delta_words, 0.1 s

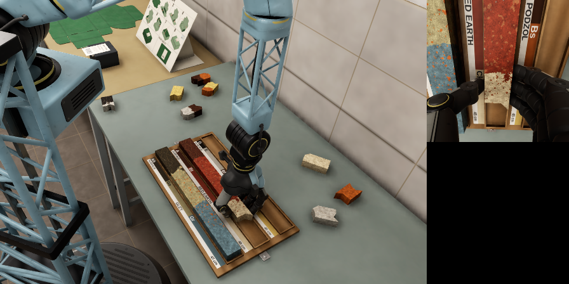R 105 848 625, 0 100 0, 86 0 51, 42, tips 0 -34 176, 30 31 179, 0 31 179, -30 32 178. Base. Camera 889, 3 69 73, 100 -4 0

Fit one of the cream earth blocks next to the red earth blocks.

R right 0 tipaway 0 open 2t500499500i500501500m500501500r500501500
